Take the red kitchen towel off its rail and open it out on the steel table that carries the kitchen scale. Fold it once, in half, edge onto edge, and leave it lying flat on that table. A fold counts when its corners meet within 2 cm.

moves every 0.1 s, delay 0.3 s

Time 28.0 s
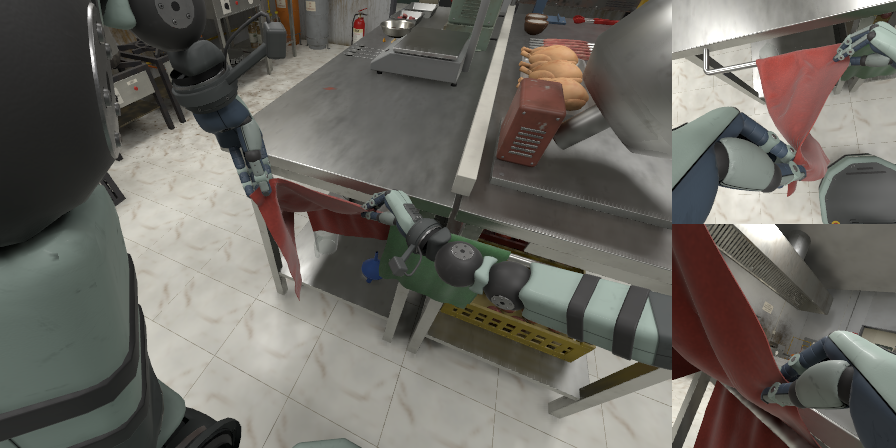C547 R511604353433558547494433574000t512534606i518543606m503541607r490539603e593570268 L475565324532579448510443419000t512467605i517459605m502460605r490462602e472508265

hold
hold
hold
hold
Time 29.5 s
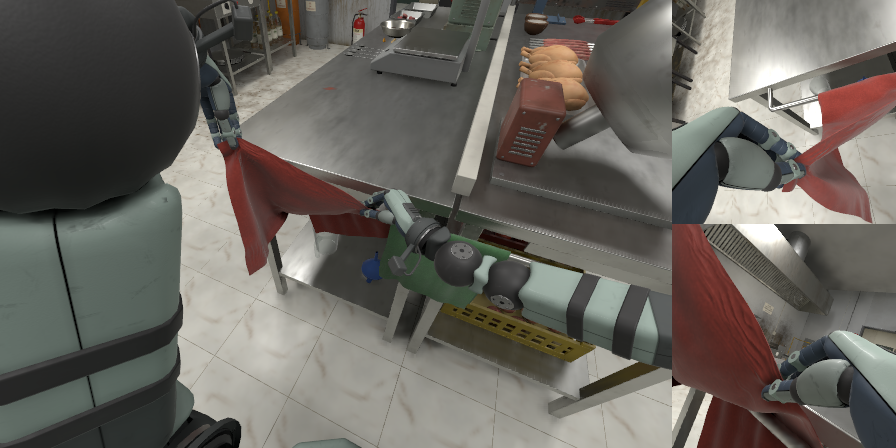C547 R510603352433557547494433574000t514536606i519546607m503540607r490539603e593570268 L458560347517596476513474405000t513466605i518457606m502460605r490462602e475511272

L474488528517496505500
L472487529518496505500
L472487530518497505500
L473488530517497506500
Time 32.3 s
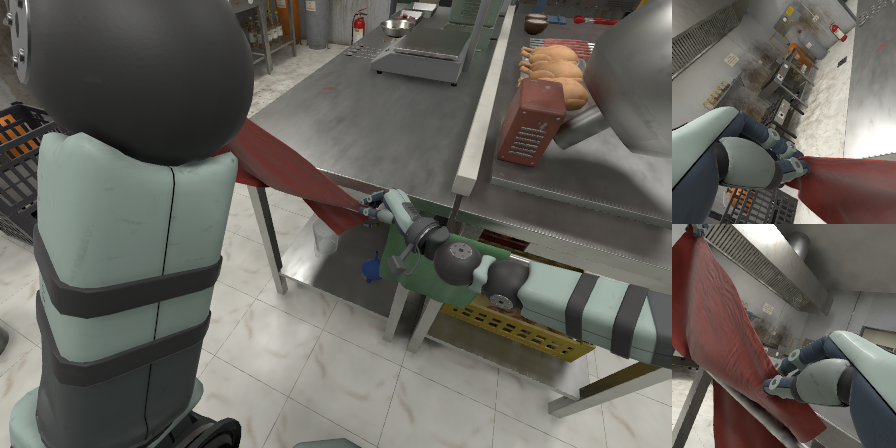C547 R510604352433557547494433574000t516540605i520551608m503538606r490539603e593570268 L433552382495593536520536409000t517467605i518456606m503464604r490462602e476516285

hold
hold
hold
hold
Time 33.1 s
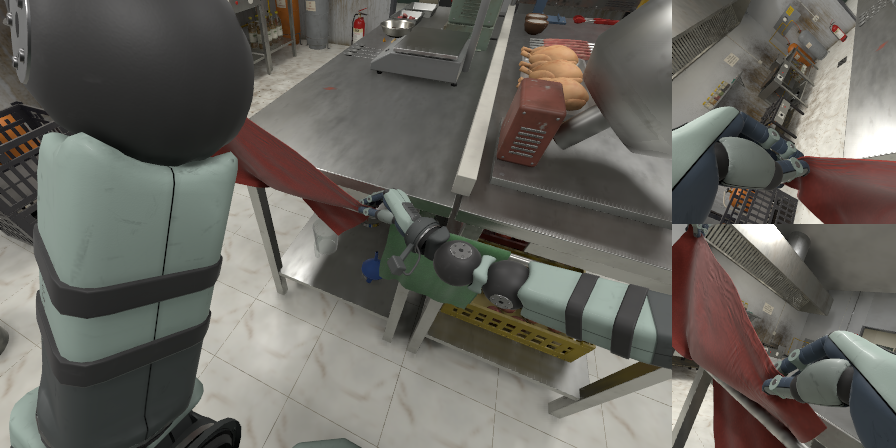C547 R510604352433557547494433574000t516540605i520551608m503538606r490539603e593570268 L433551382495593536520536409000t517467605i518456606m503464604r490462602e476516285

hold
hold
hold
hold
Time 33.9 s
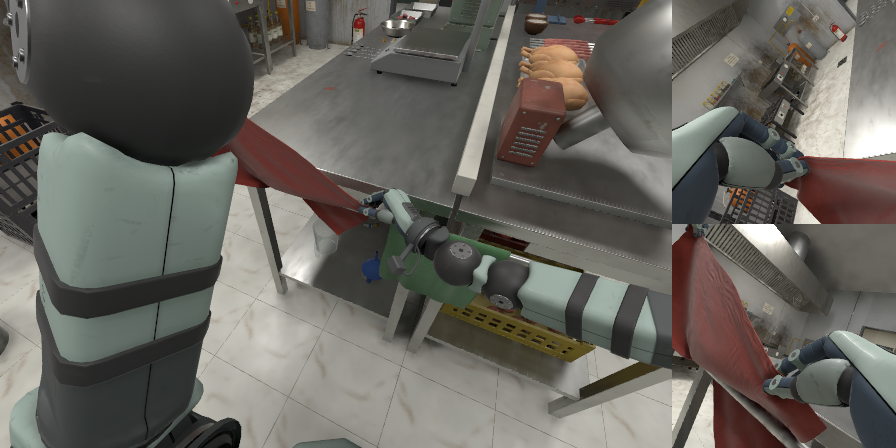C547 R510604352433557547494433574000t516540605i520551608m503538606r490539603e593570268 L433551382495593536520536409000t517467605i518456606m503464604r490462602e476516285

hold
hold
hold
hold
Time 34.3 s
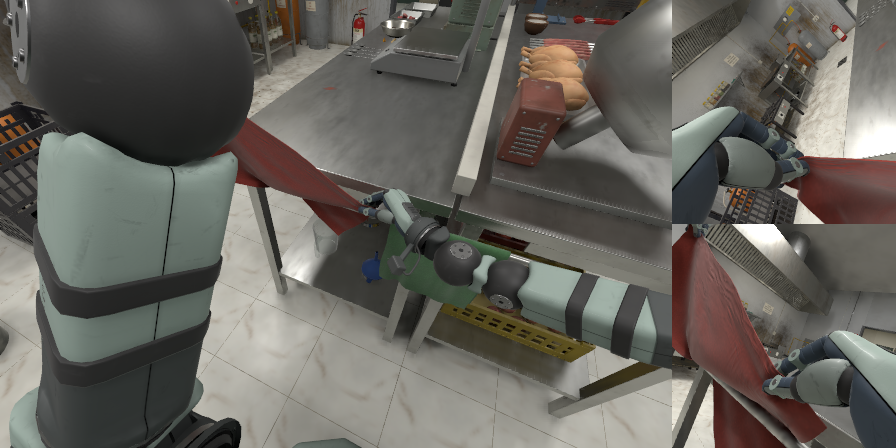C547 R510604352433557547494433574000t516540605i520551608m503538606r490539603e593570268 L433551382495593536520536409000t517467605i518456606m503464604r490462602e476516285

hold
hold
hold
hold
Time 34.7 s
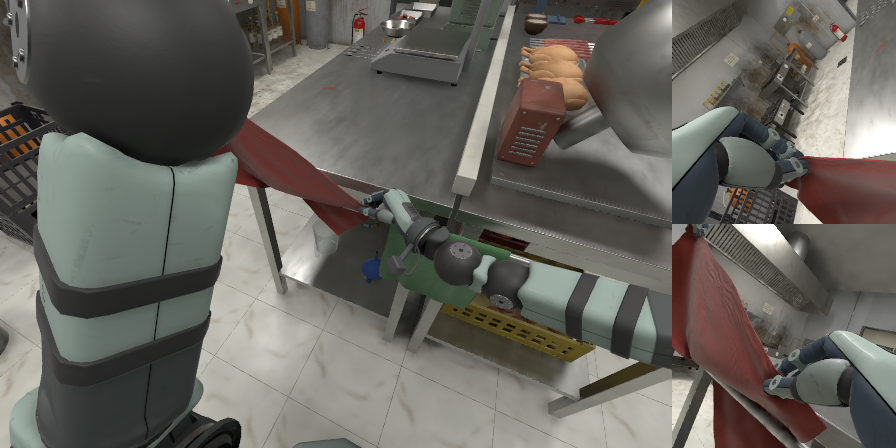C547 R510604352433557547494433574000t516540605i520551608m503538606r490539603e593570268 L433551382495593536520536409000t517467605i518456606m503464604r490462602e476516285

R514487507501503496500e505494495 L504497511504503500500
R525472515503506493500e505481492 L510497524508506500500
R529466519504507492500e502474492 L512498528509508500500
R529465519504507491500e501476492 L512498529509508500500
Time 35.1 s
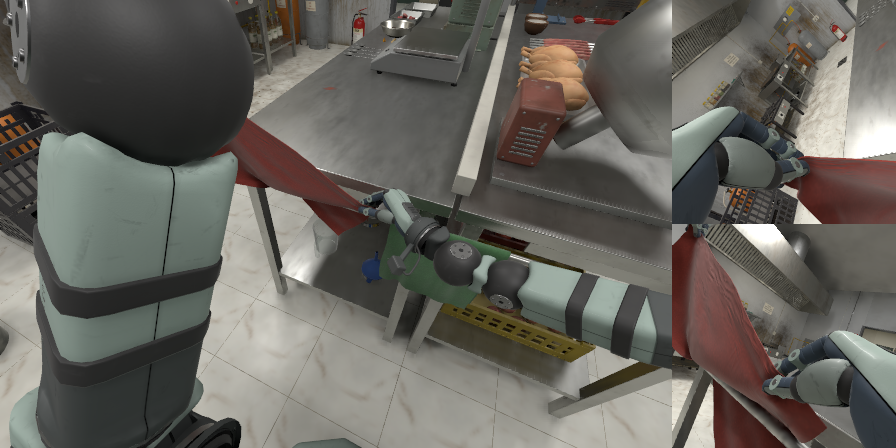C547 R510603353433558547494433574000t516540605i520551608m503538606r490539603e593570268 L433551383495593537520537409000t517467605i518456606m503464604r490462602e476516285

R529464519503507491500 L513498529510508500500
R529463519503507491500 L513498528510508500500
R529464518504507491500 L512498528509508500500
R528465518504507492500 L512499528509508500500e491513522
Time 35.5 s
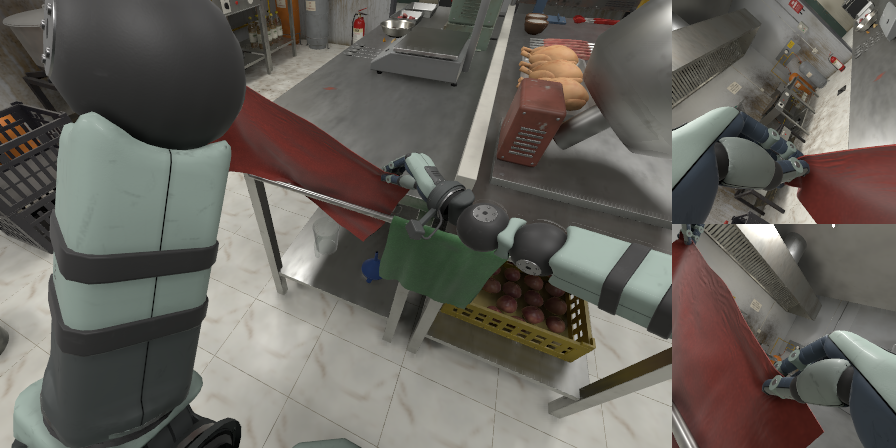C547 R523586363447562558492429570000t516540605i520550608m503538606r490539603e594557264 L440551398501587550506550414000t517466605i518456606m503464603r490462602e472518293

R529464519504508492500 L512499529510508500500
R530464519504508491500 L511499529510508500500
R531464518504508491500 L510499529509508500500
R531464518503508491500 L509500529509508500500
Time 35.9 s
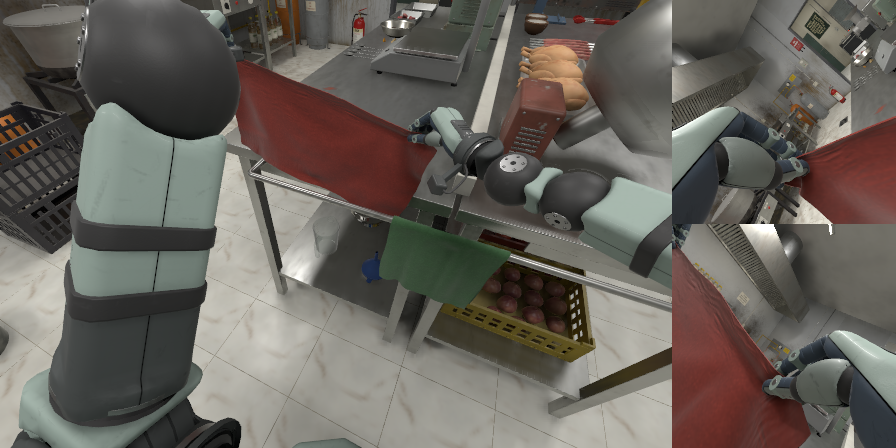C547 R533573371459564565490426567000t516539605i520550608m503538606r490539603e592551263 L446551409507580559497560420000t517466605i518456606m503465603r490462602e469522299

R530463518503507491500 L511500529509508499500
R530466517504507492500 L508500527509507499500
R520478509503505495500 L505500516
R511492501 L498500504502500500500
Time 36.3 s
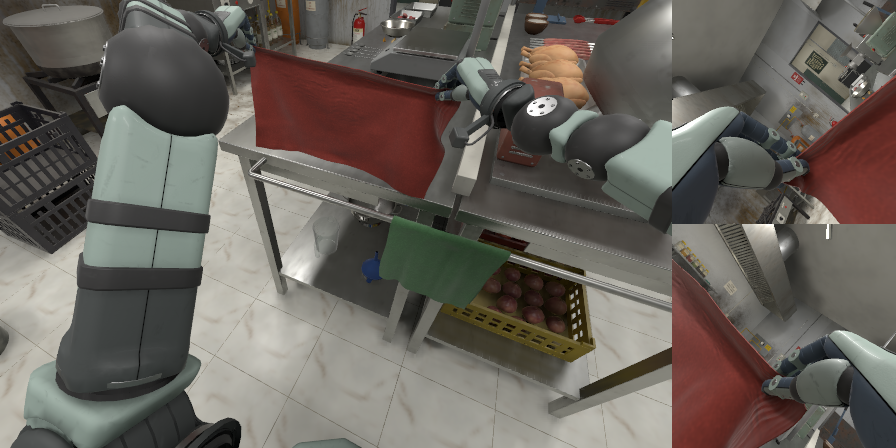C547 R546556382477565572486424564000t516539605i520550607m503538605r490539603e584543264 L454550424517571569485571431000t517466605i518456606m503465603r490462602e461530310

hold
hold
hold
hold
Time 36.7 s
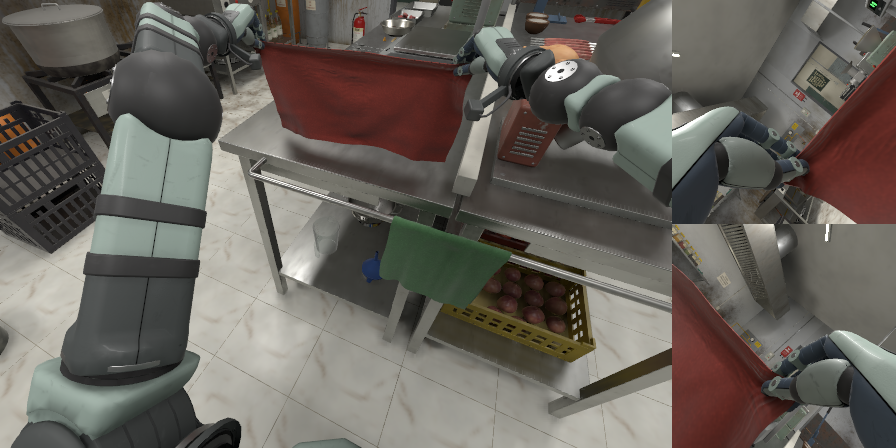C547 R550550385482564574485423563000t516538605i520549607m503538605r490539603e581541264 L456550429520567572482574436000t517466605i518456606m503465603r490462602e459534313

hold
hold
R506498497
hold
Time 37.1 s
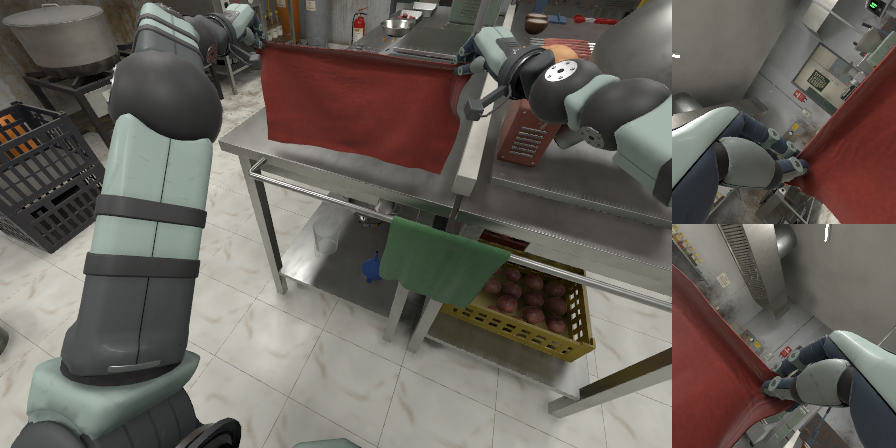C547 R550550385482564574485423563000t516538605i520549607m503538605r490539603e581541264 L456550429520567572482574436000t517466605i518456606m503465603r490462602e459534313

hold
hold
hold
hold
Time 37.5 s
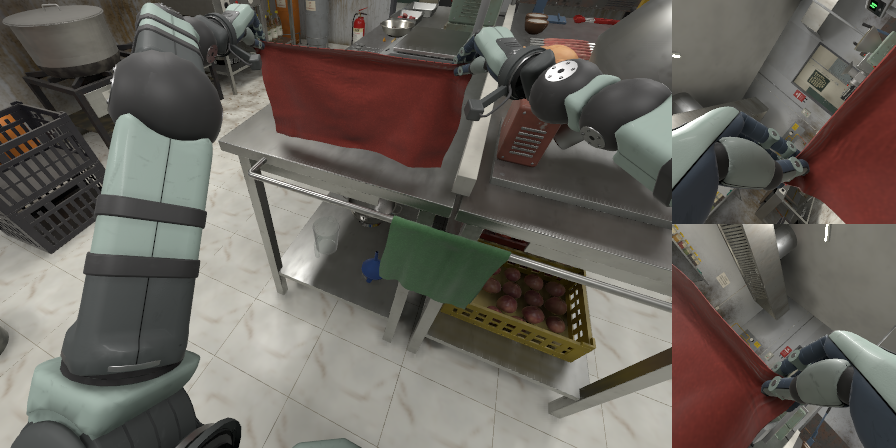C547 R550550385482564574485423562000t516538605i520549607m503538605r490539603e581541265 L456550429520567572482574436000t517466605i518456606m503465603r490462602e459534313

R493499483 L487501483
R478496465t497509497i497486496m500498499e513485480 L474498464
R459472440t498515494i497483494m501496498e509470467 L455472439
R451451430t499522490i497479492m501494496 L446452430
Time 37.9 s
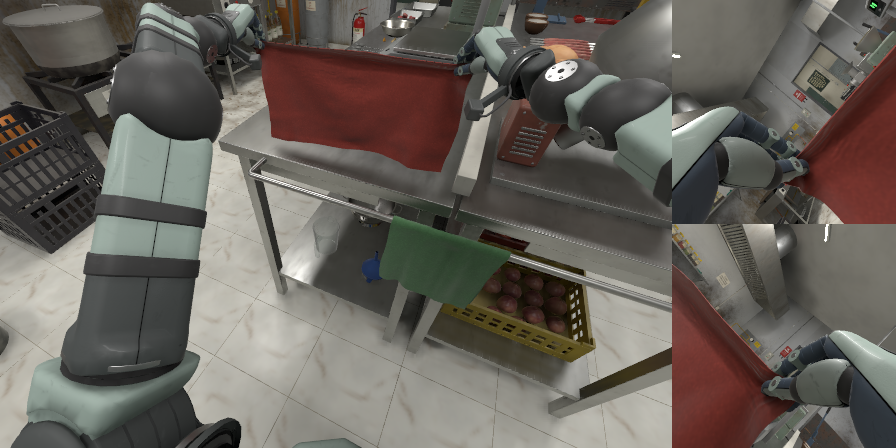C547 R549551384482564574485423563000t516538605i520549607m503538605r490539603e581541264 L455551428520567572482574436000t517466605i518456606m503465603r490462602e459534313

R483459470 L477460471e489487486
R526487528i497479492 L520489529e503515518
R557536567 L550537568e513536538
R563569574 L556569574e515550544
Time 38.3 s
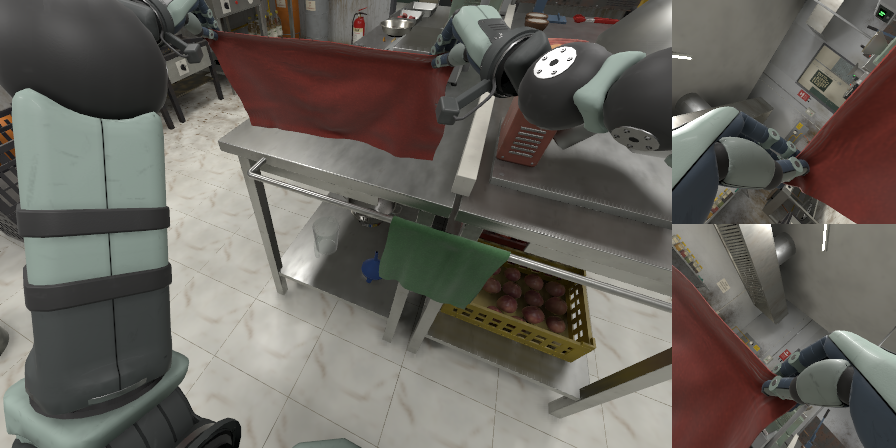C546 R532537362482563575484423561000t516539605i518548607m504537605r490539603e584529252 L438537406519566573483575436000t517466605i518456606m503465603r490462602e456521301

R546544553 L540544553e504545535
R524505527m500498499 L517506528e491531522
R511534510 L503535511e500532519
R508597506 L501597506e512545522
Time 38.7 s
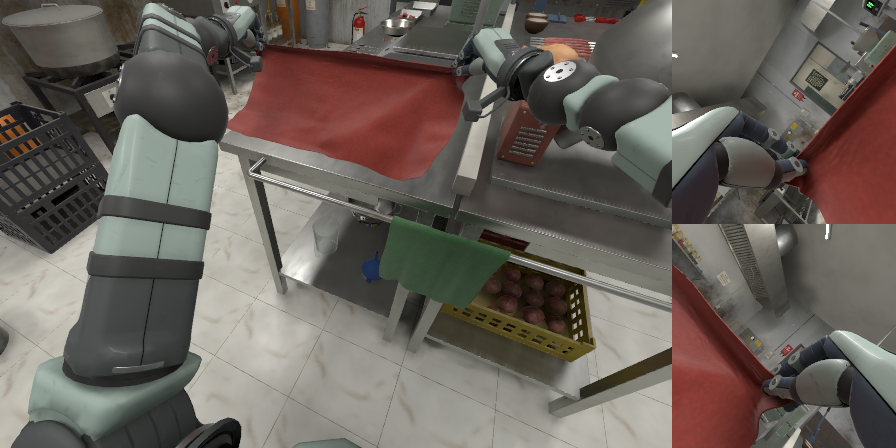C547 R552555388482565574485424564000t517539605i519548607m504534603r490539603e579545265 L459555432519568571481573435000t517466605i518456606m503465603r490462602e458537313

R505616497 L498615497e515541517
R496597480 L489596480e513526508
R488563463 L481563463
R485540457 L478539457
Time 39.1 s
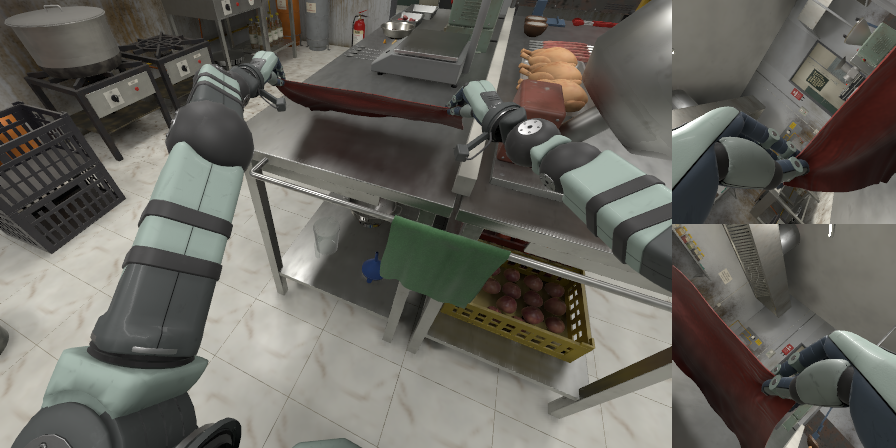C547 R555586393482564574485424563000t516539605i519548607m504533602r490539603e583563273 L462586437519567572482574435000t517466605i518456606m503465603r490462602e463552323

R486525461 L480525460
R489517467 L483517467499500500500
R495508479 L489509480
R500503491 L495503491
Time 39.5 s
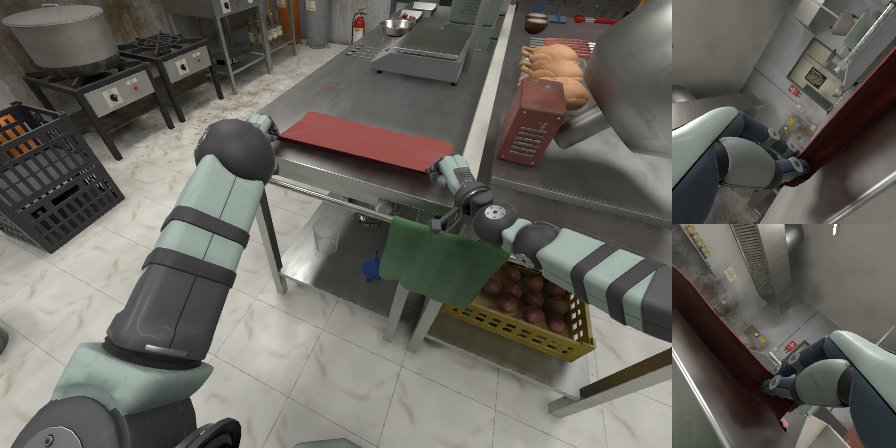C547 R549605380482564575485423562000t516539605i519548607m504533602r490539603e590568270 L455605423519566572483575436000t517466605i518456606m503465603r490462602e467554323

L497501497
hold
hold
Le492497501
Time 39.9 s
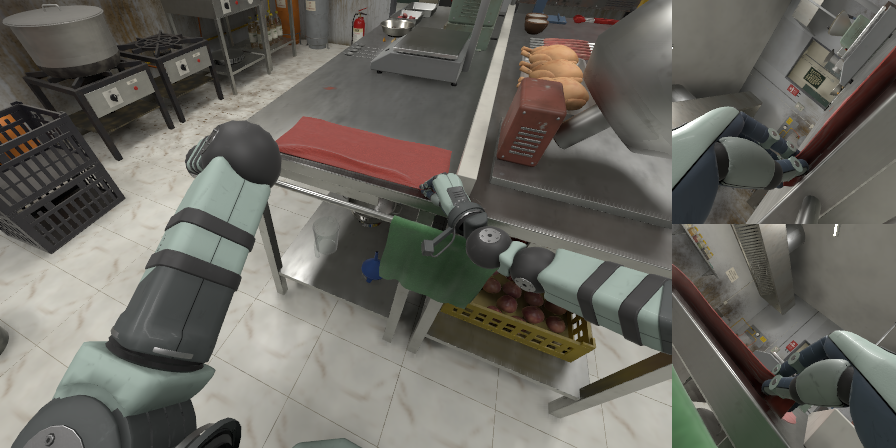C547 R545608373482564575485423562000t516539605i519548607m504533602r490539603e593567268 L452608416520567572482575436000t517465605i518456606m503465603r490462602e469554323

Re502504499 Le481491501
Le474489501
Le471489500
Le471491500
hold
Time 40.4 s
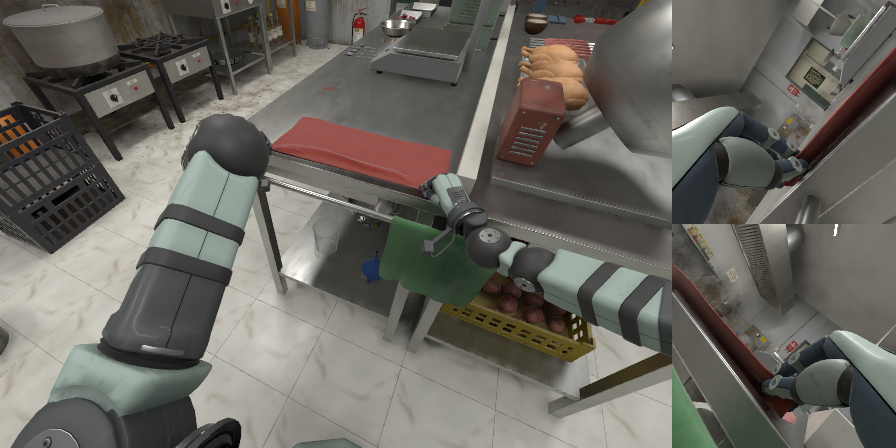C547 R545609373482564575485423562000t516539605i519548607m504533602r490539603e593568268 L452608416519567572482575436000t517465605i518456606m503465603r490462602e462551323

Le493501501
hold
hold
hold
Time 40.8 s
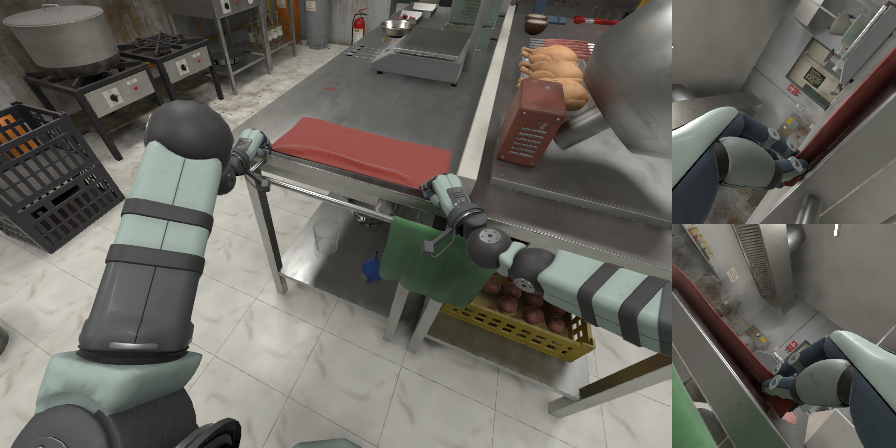C547 R546609373482564575485423562000t516539605i519548607m504533602r490539603e593568268 L452608417519567572482575436000t517465605i518456606m503465603r490462602e456548322

R502501495 L498501495
R500504492 L498501491
R500504492 L498502492
R501503494i497480492 L499503494m500500499
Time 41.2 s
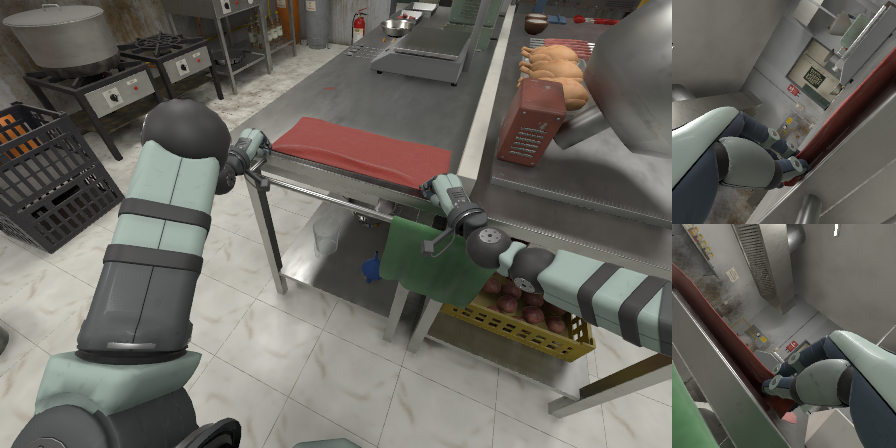C547 R545609372482564575485423562000t516539605i519548607m504533602r490539603e594568267 L452608416520567572482575436000t516465605i518455606m503465603r490462602e455548322

R502502496t498514494i497486495m500504501r499503500 L499504496t498486493i498512495m500496500r499497500
Rt497499498i499498499m499512502r499510501 Lt497500498i499502498m500490502r500494499
Rt497489499i500502498m500515502r500512500 Lt497509500i500492500m500486502r500490500
Rt497486500i500503498m500516503 Lt497511501i500494499m500486503
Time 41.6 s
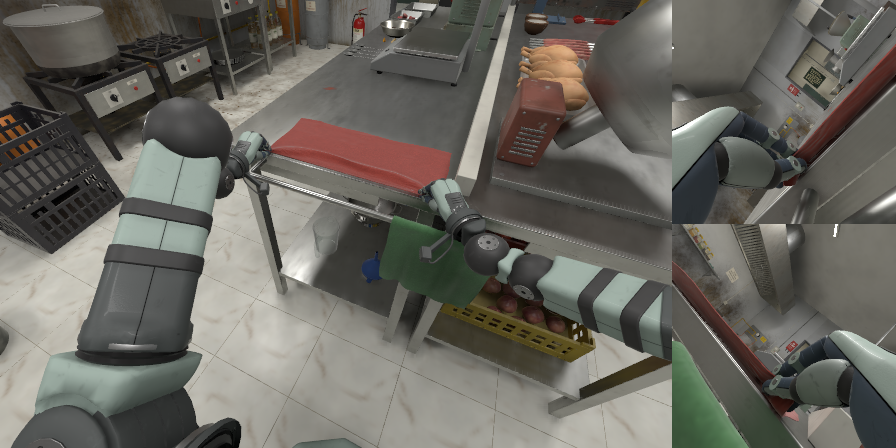C547 R544610370482564575486423562000t516539605i518548607m504534603r490539603e594568267 L452609414519567572482575436000t516463604i518455606m503464603r490462602e456547322

Rt497486500i500502497m500512501r501505499 Lt497512502i500494499m500490501r500492500
Rt497487501m500505501 Lt497513503m500496501r500495500
Rt497488502i499497498m500501500 Lt499504501i499497499m500499500
Rt498484502i499499498m500502500r500504500 Lt500501500i499496500m500499500r500497500
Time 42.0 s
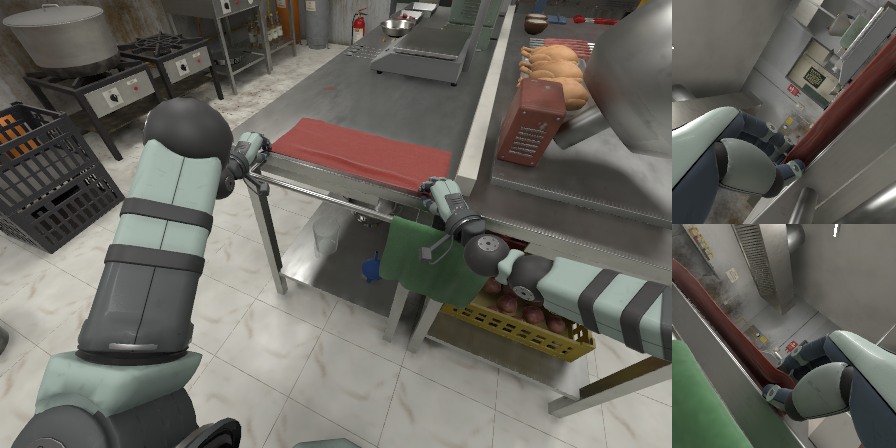C547 R544610370482564575486423562008t514533603i518555606m503551605r490551602e594568267 L452609414519567572482574436010t513471604i518449605m503448605r490451602e456548322

R503505499t498480502i500504500m500506500r500508500 L501501498t501503499i499495500m500496499r500494500
R502507499t498479501 L502503498t500505500i500495501m500494500r500493500
Rt497478501i500504501
R501508499t497480502m500501500
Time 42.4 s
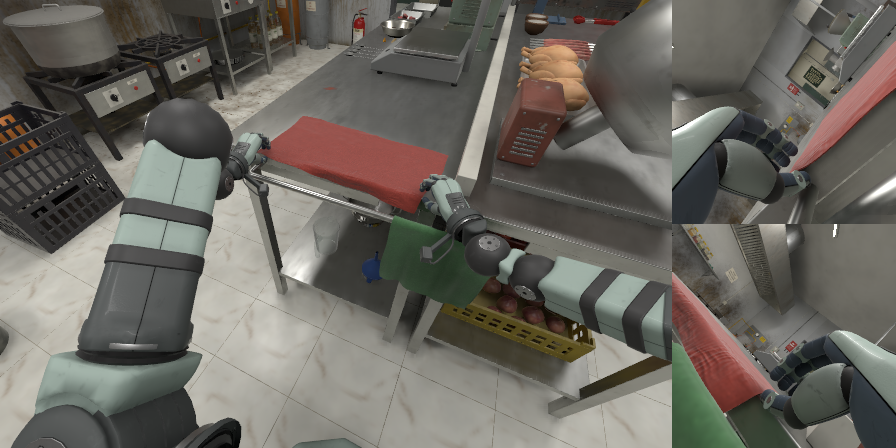C547 R545609370482563575486423562014t514528602i517555604m503555605r490555602e594568267 L451610414519567572483574435018t512476605i517444605m503446605r490446602e456548323

Rt500502501i500501501 Lt500501500
Rt501510501
R500498498t502511500
L500499499
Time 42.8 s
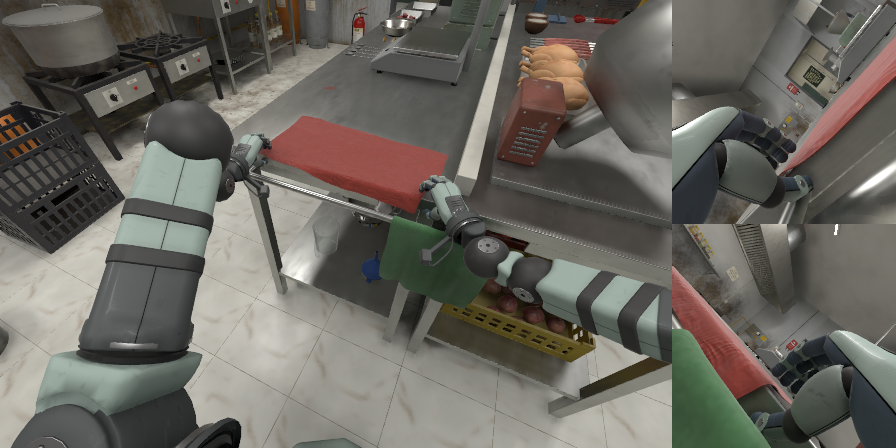C547 R545612370482564575486423562038t511508604i518558605m503559605r490559602e594569267 L452611414519567572483574435026t512480605i517441605m503441605r490441602e455548322

R502499498
hold
hold
hold
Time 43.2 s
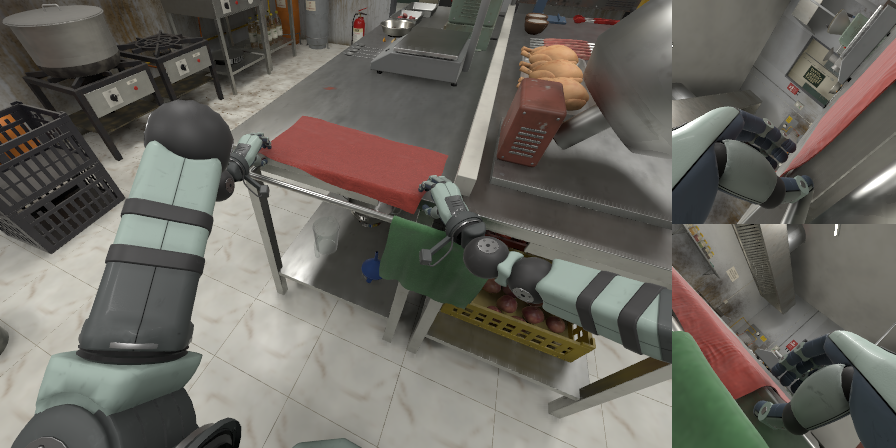C547 R545612370482564575486423562027t513519604i518559606m503559605r490559602e594569267 L451611414519567572483574435026t512480605i517441605m503441605r490441602e456548322

hold
hold
hold
hold
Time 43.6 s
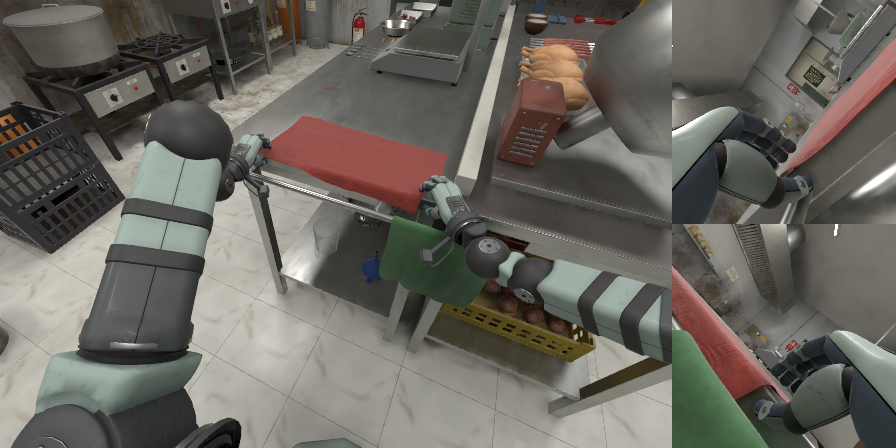C547 R545612370482564575486423562027t513520604i518559606m503559605r490559602e594569267 L451611414519567572483574435026t512480605i517441605m503441605r490441602e456548322

hold
R501489497t500501500i500496500m500497500r500498500
R501481498t500504500i500494500m500495500r500495500
R501483508i500494500m500495500
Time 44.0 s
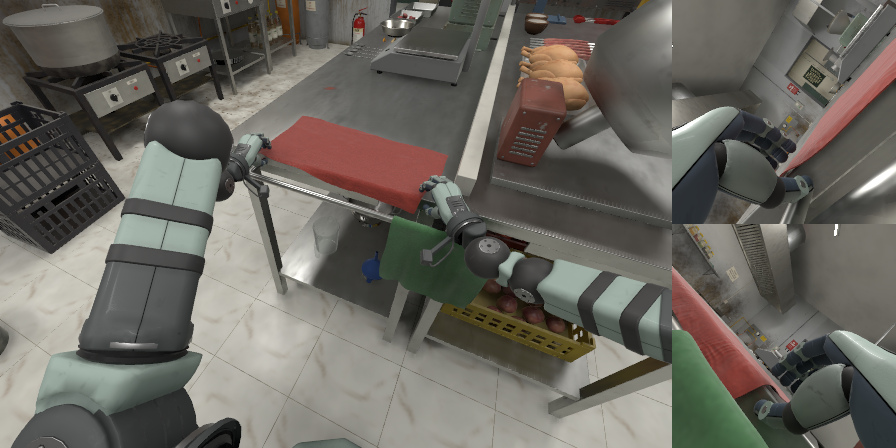C547 R545612370482564575486423562027t513520604i518559606m503559605r490559602e594569267 L451611414519567572483574435026t512480605i517441605m503441605r490441602e455548322

R502491520t500504501i500494500m500495500r500495500
R502500524t500504501i500494500m500495500r500495500
R501506521t500504500i500494500m500495500r500495500
R500509513t500506500i500493500m500494500r500495500
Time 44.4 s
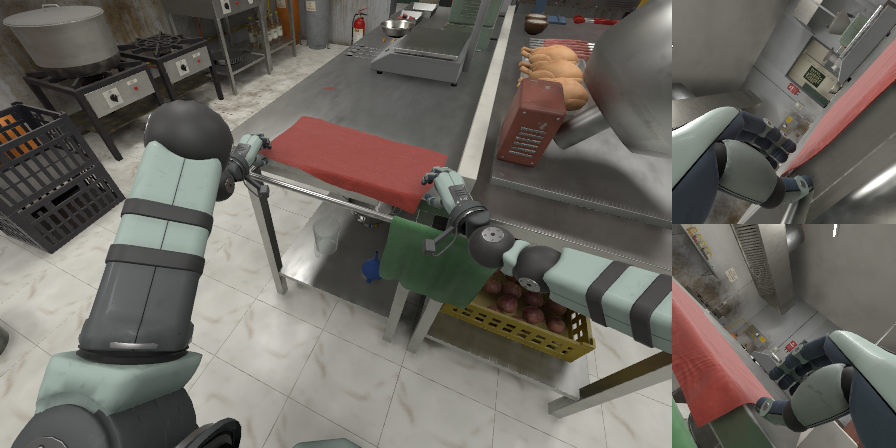C547 R546606373482564575486423562018t513523604i518553606m503554605r490555602e594565267 L451611414519567572483574435026t512480605i517441605m503441605r490441602e455548323

R500510506t500507500i500493500m500494500r500495500
R501508502t500505500i500493499m500494500r500495500
R502506501t500504500i500493498m500494500r500495500
R505505505t499503500m500494499r500495500
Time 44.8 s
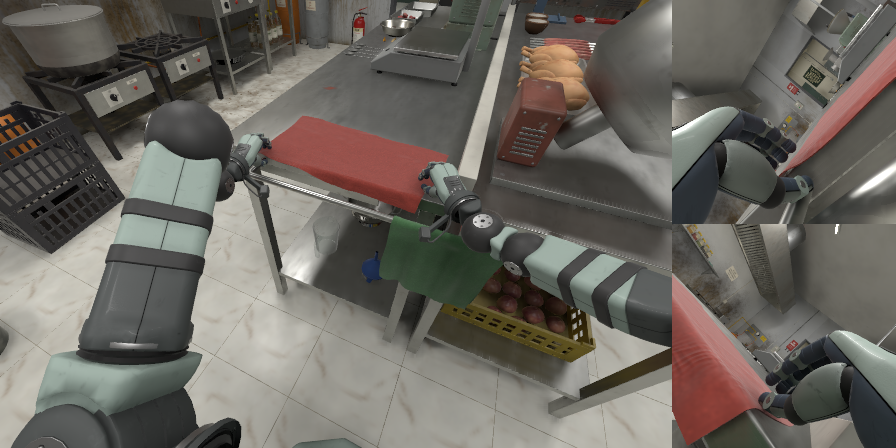C547 R546609381482564575486423562002t513532604i518545606m503546606r490548602e588570272 L452611414519567572483574435026t512480605i517441605m503441605r490441602e456548322

R509504509t499503500m500495499r500495500e496510503
R510503510t500503500r500495500e495510504
R509501510t500499501i499500500m500503500r500502500e495508503
R506495506t500493500i500504500m500506499r500507500
